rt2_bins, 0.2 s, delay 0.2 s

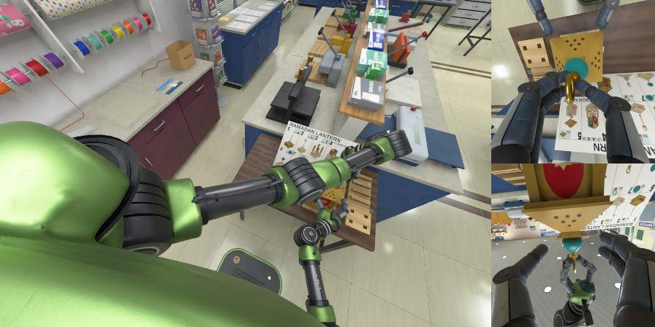R 517 -194 231, 99 -1 -17, 1 100 0, 75, tips 0 -47 146, 12 46 147, -12 45 147. L 603 -198 298, -5 -11 -99, 23 97 -12, 4, tips 0 12 144, 12 -11 147, -12 -8 147. Base. Camera 97 28 934, 50 24 -83, 43 -90 0

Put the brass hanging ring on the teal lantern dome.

0 128 128 128 128 128 128 102 128 128 128 128 128 128 128 128 128 127 127 131 129 128 128 255 128 128 128 128 128 128 128 128 128 128 128 128
